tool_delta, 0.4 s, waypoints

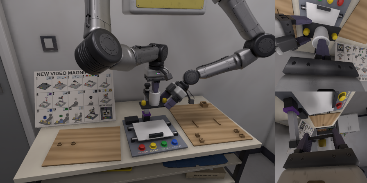R 142 392 750, -69 71 -15, 23 2 -97, 63. L 85 312 733, 0 100 2, -97 0 -23, 0. Base. Camera 584, 0 41 91, 100 -1 0

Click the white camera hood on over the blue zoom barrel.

R498497498499500502490 L496501498500501500501 B500500500
